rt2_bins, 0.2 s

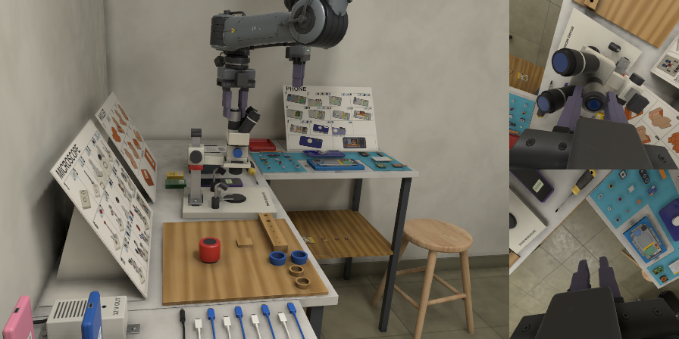R 300 -300 335, 0 0 -100, 0 -100 0, 17. L 394 31 278, 2 1 -100, 71 70 2, 35. Base. Camera -65 1187 515, 30 -90 -31, -94 -33 5

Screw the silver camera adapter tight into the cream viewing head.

0 128 128 128 128 128 128 208 128 128 128 128 128 128 120 128 128 128
